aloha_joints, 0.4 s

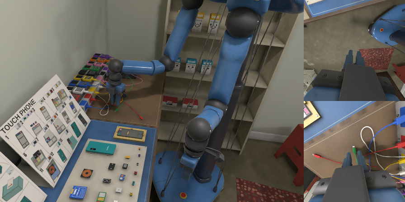R joints -13 12 91 0 -103 -39, 498 -116 64, 0 0 -100, 79 -62 0, 21. L joints 46 2 113 0 -115 -92, 324 468 112, 0 0 -100, -72 -70 0, 13. Torso joints 786. Base. Camera 656 936 792, -28 -78 -55, -96 28 8
[0.802, 0.028, 1.970, 0.001, -1.999, -1.602, 0.14, -0.233, 0.210, 1.587, 0.000, -1.796, -0.674, 0.22, 0.786, 0.000, 0.000, 0.000]

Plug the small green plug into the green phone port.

[0.802, 0.027, 1.970, 0.001, -2.000, -1.602, 0.14, -0.220, 0.182, 1.548, 0.001, -1.728, -0.686, 0.22, 0.786, 0.000, 0.000, 0.001]
